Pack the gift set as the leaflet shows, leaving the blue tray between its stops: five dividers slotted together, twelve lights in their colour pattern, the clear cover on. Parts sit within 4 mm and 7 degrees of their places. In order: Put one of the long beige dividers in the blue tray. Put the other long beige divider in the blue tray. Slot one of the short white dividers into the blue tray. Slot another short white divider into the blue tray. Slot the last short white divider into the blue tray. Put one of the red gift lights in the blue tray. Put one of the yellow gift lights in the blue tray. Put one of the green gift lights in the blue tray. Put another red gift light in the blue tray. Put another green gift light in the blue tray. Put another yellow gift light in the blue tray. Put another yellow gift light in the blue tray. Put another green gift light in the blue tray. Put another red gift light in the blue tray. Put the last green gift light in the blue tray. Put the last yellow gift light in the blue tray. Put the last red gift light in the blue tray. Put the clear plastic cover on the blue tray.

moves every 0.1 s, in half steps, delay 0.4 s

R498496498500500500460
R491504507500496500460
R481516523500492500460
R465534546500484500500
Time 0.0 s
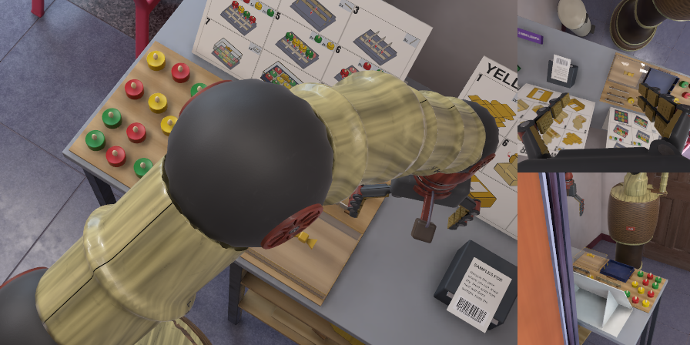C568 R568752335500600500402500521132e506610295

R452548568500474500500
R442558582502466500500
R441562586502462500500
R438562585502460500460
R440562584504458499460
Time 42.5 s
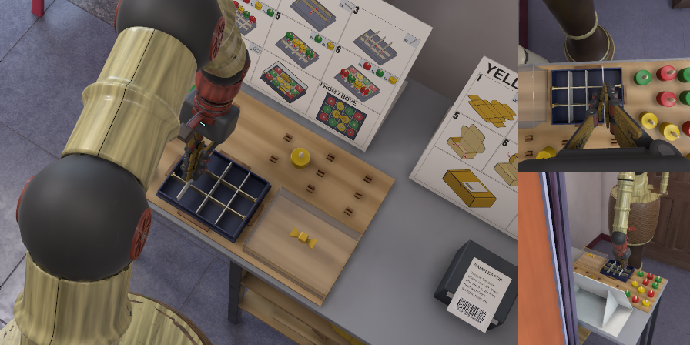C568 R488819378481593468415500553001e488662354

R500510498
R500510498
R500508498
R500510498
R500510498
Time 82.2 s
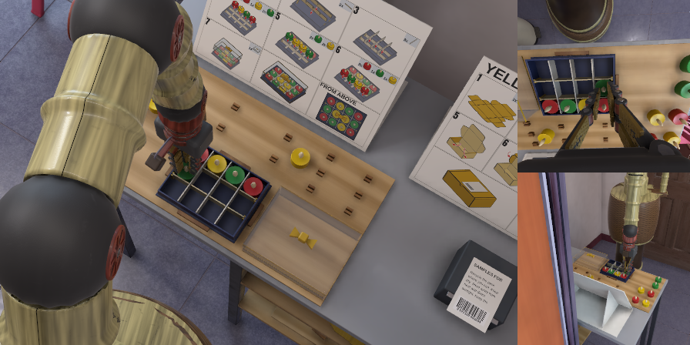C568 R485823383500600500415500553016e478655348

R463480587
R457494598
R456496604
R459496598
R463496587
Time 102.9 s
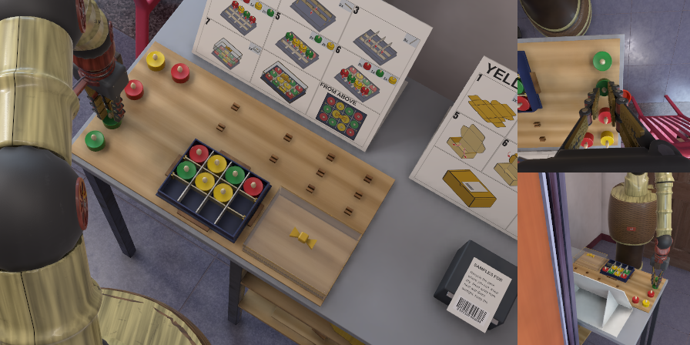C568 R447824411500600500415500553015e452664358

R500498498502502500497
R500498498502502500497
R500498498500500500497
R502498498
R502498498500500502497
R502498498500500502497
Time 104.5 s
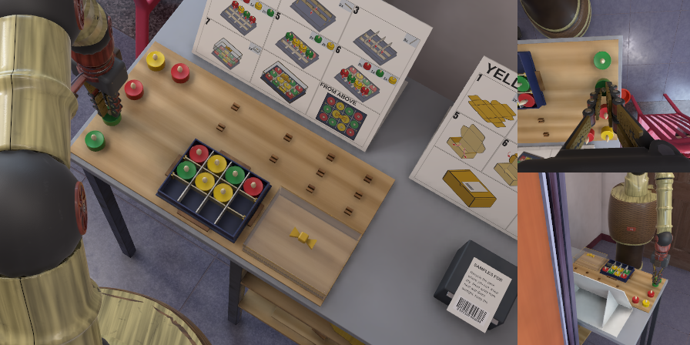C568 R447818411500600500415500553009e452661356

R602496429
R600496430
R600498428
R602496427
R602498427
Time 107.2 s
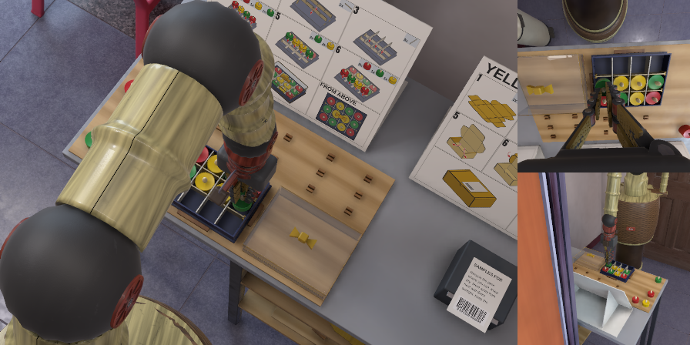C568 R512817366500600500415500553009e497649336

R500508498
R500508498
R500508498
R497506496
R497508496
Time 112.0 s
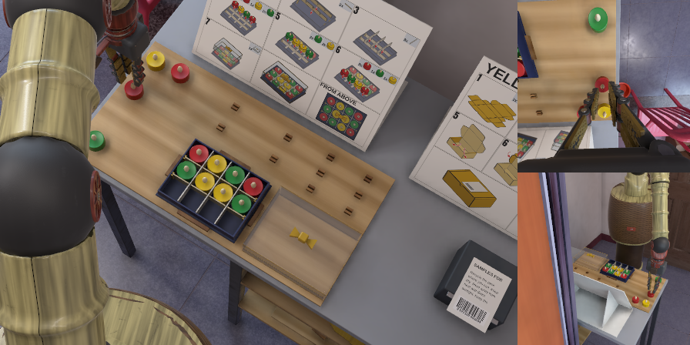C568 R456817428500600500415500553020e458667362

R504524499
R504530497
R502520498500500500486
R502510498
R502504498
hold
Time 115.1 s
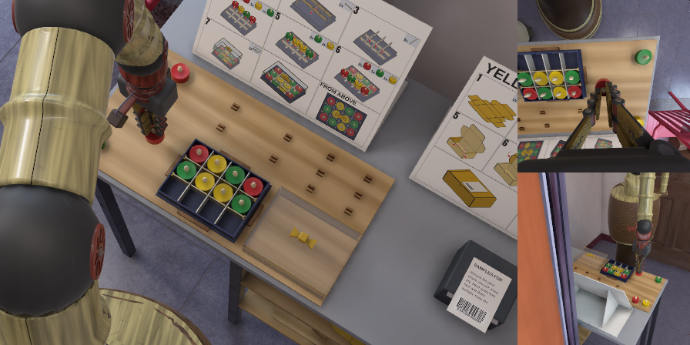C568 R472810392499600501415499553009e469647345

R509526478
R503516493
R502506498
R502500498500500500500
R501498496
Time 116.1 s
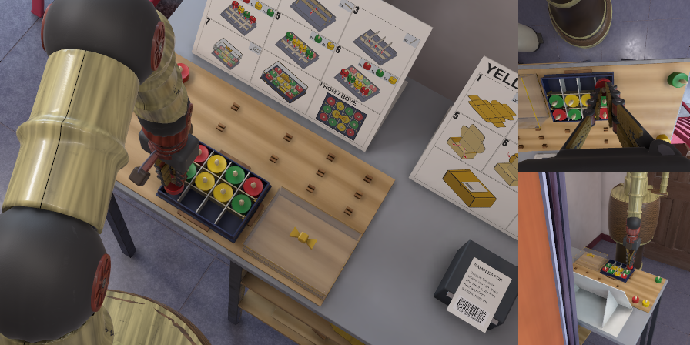C568 R479816374500600500415500553009e474648341

R500506498
R500508498
R502508498
R502508498
R502506500
R502508498
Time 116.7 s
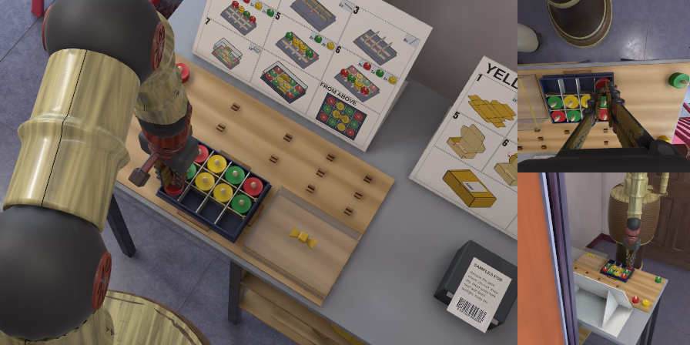C568 R479818374500600500415500553009e474649342

R502508498
R501508496
R502508498
R502508498
R502506498
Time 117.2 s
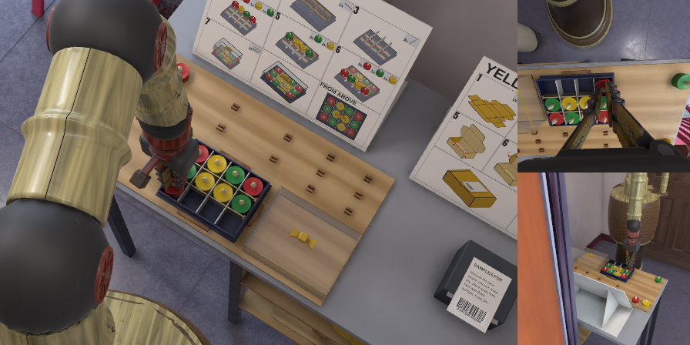C568 R479821374500600500415500553009e474652343

hold
hold
R502498498500500500510
R502498498500500500506
hold
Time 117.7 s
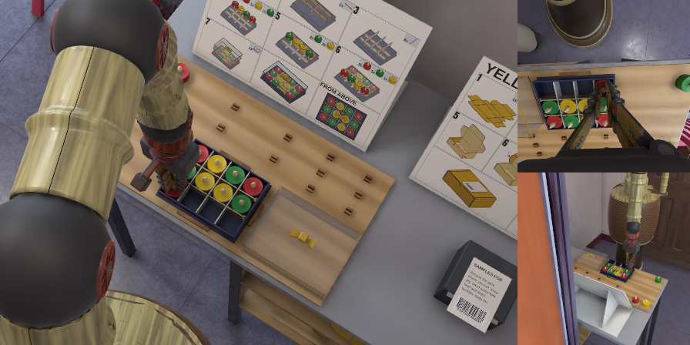C568 R479823374500600500415500553009e475654345

hold
hold
hold
R500492500500500500505
R500478500
R496462501
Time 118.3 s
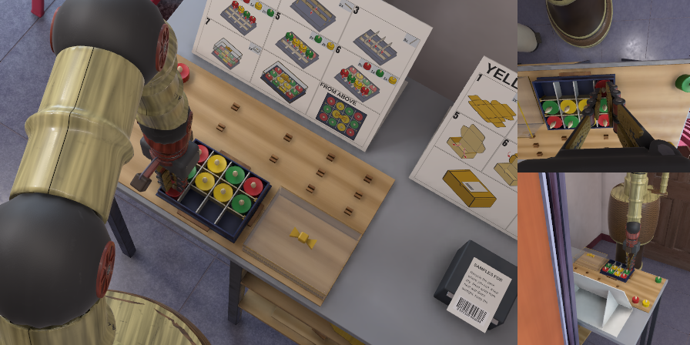C568 R479823374500600500415500553013e475654345

R481454509
R461458520
R438472540
R419486551
R410496557
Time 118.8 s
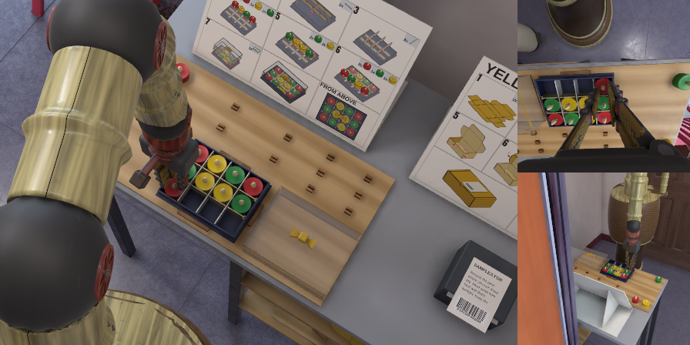C568 R479820375500600500415500553020e474651343

R407498555
R409496555
R411496553
R422498547
R435502539
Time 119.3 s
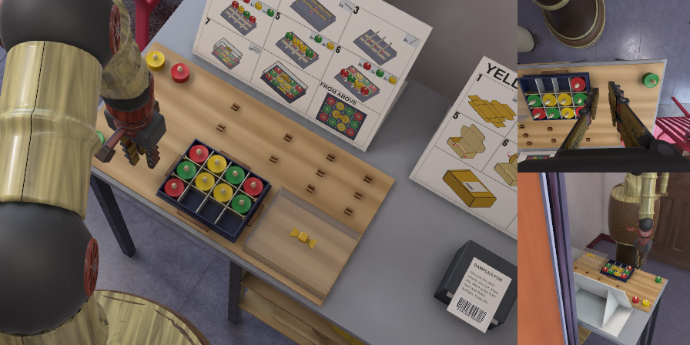C568 R463814384501600499415501553020e462649345

R457508525
R478512512
R494510501
R500506498
hold
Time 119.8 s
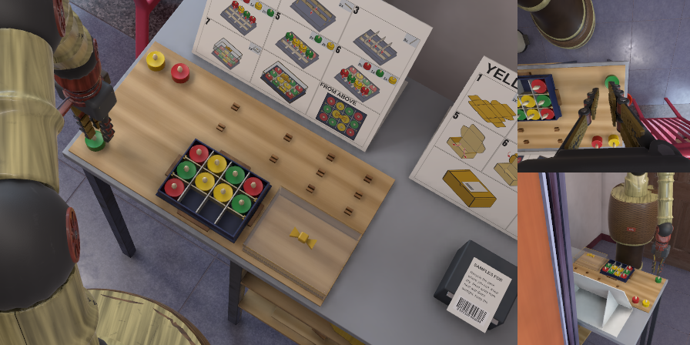C568 R442814397501600499415501553020e449653349

R502498498
hold
hold
R504512497
R504524497
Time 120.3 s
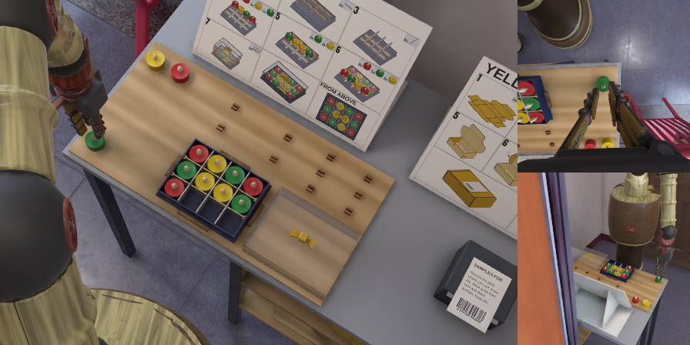C568 R439817399500600500415500553020e447656351

R504530497
R502520500502500500487
R502512498
R501504496
R501500496
hold
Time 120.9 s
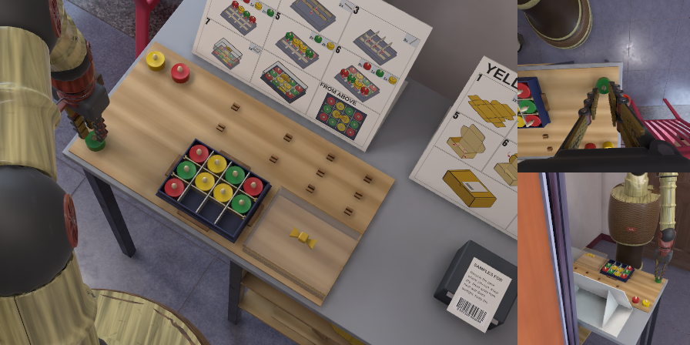C568 R439821399500600499415500553020e447659352

hold
hold
R500498498500500500496
hold
hold
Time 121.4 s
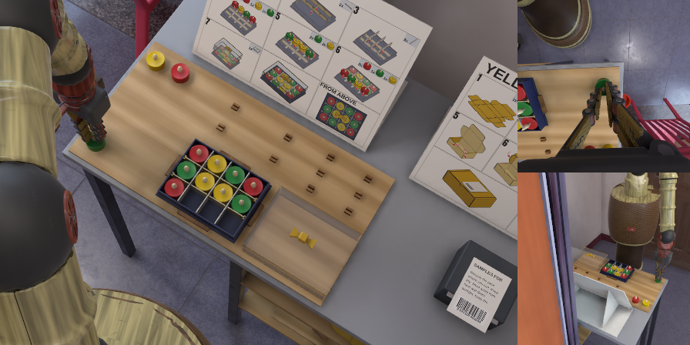C568 R439824399500600500415500553010e447661353

R502478498
R505456495
R520438487
R540438473
R566450457
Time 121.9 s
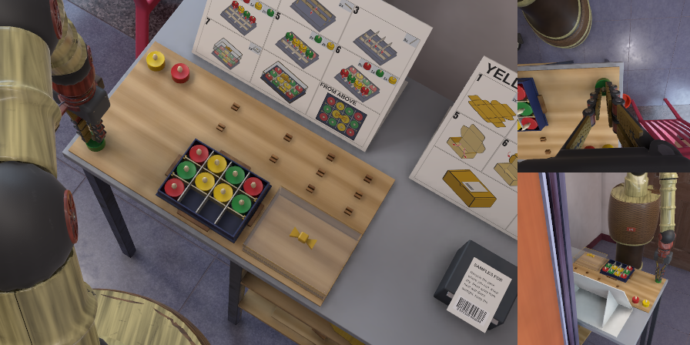C568 R439824399500600500415500553009e447661353

R585468448
R594484441
R596492440
R596496438
R596498440
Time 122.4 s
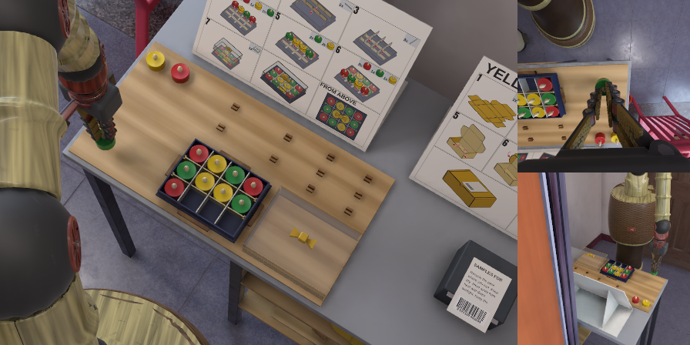C568 R448811393500600501415500553009e452649347

R596498438
R594500441
R583508446
R566520455
R540526471
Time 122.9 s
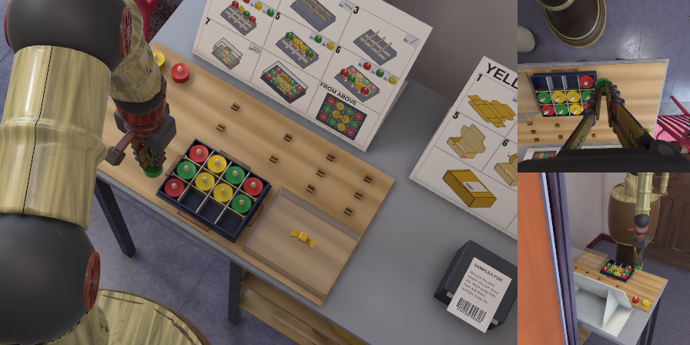C568 R472810379499600501415499553009e467644341

R519524489
R506516497
R502508498
R500502498
hold
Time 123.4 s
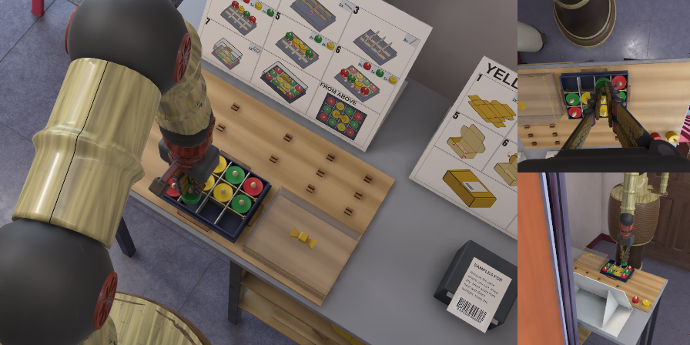C568 R488814368499600500415499553009e480645338

hold
R502498498
hold
hold
hold
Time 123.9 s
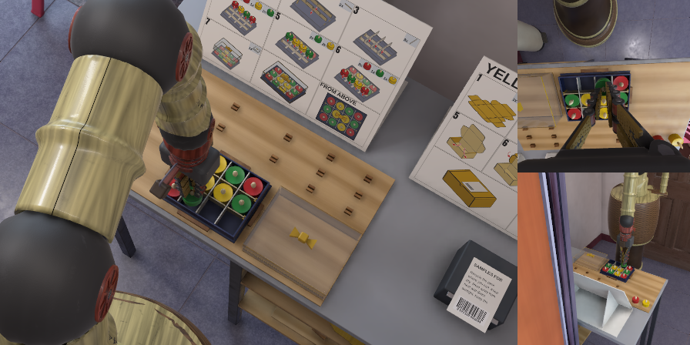C568 R488816369500600500415500553009e481647339

R500500498
R500504498
R500508498
R502508498
R502508498
R501506496
R501508496
R500508498
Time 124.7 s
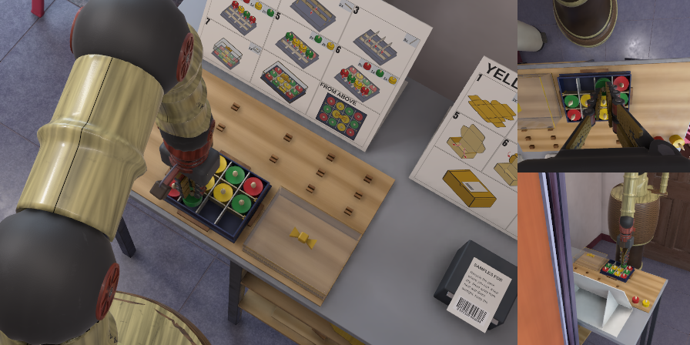C568 R488818369500600500415500553009e481649340

R500508498
R500506500
R502506498
R502506498
hold
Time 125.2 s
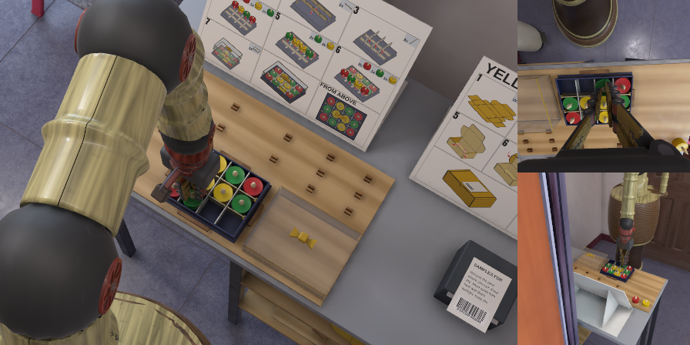C568 R488821368500600500415500553009e481651342

hold
hold
hold
R502498498500498500510
R502498498500498500506
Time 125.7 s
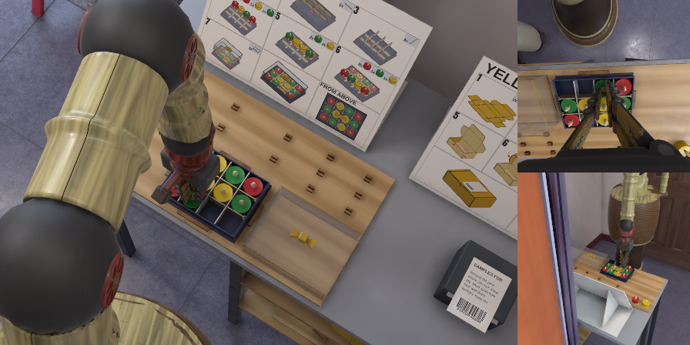C568 R488823368500600500415500553009e481653342

R500498498500500500500
hold
hold
hold
R502486500500500500505
R502468500
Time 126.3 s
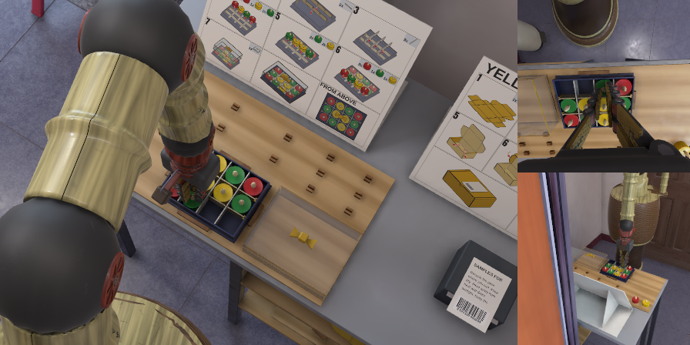C568 R488823369500600500415500553012e481653342

R497454517
R488456540
R479468574
R471484598
R469494610
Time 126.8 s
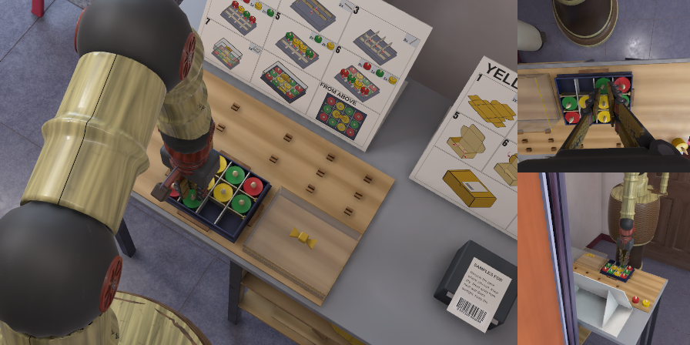C568 R488819369500600500415500553015e481651341

R467498614
R467496613
R469496610
R469496610502500502500
R469498610
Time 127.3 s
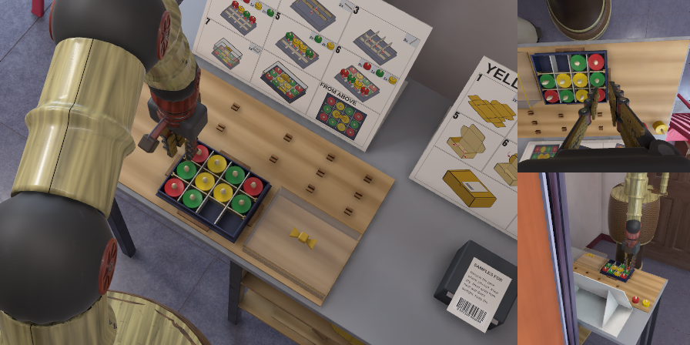C568 R482814390501600499415501553020e475650346

R469498612
R469496612
R470496608
R471498598
R477502574
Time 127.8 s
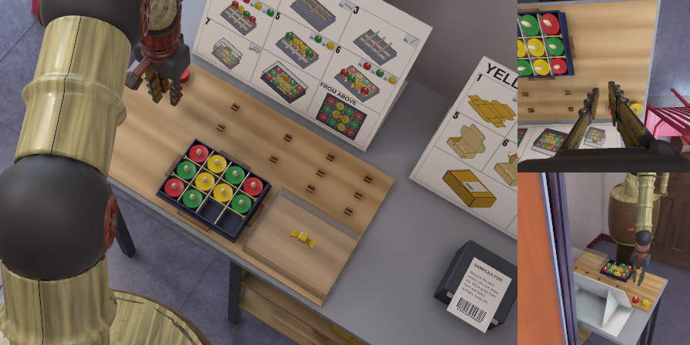C568 R474814419500600499415501553020e469659356

R487508547
R495512521
R499510506
hold
hold
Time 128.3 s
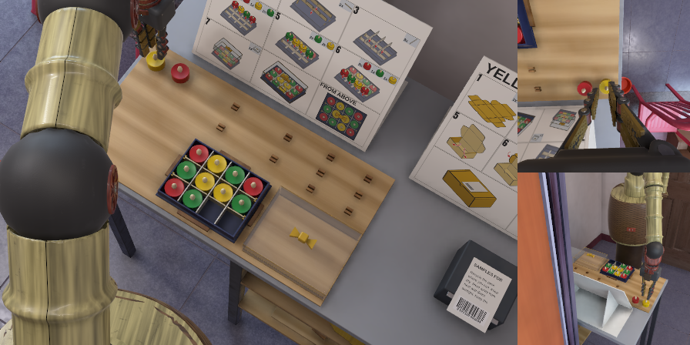C568 R467815443500600499415501553020e464673366

hold
R503512495
R505526495
R505530495
R504518499502500500487
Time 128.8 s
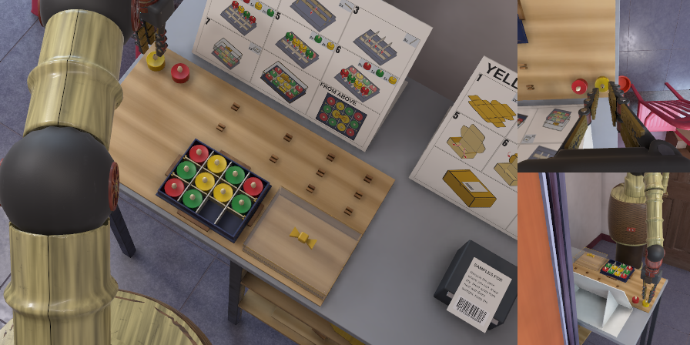C568 R466817445500600500415500553020e464676368

R502510498
R501506496
hold
hold
hold
